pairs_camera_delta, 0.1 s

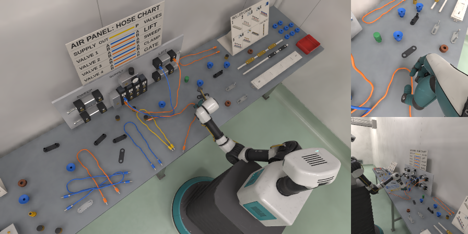R 133 -78 1501, -58 24 78, 62 -49 61, 11, tips 17 29 107, 17 66 108, 7 43 74, -10 40 66, -21 39 60. Base. Camera 2301, 11 -42 -90

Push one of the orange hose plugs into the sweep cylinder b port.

position x=-3 y=-2 z=+2 rotation rx=+0.0 ry=+0.2 rz=+0.0 thumb thumb_x=+0 thumb_y=+0 thumb_z=+0 index index_x=+0 index_y=+1 index_z=+0 middle middle_x=+0 middle_y=+0 middle_z=+0 ring ring_x=+0 ring_y=+0 ring_z=-1 little little_x=+0 little_y=+0 little_z=+0 | base forward=+0 left=+0 turn_left=+0.1
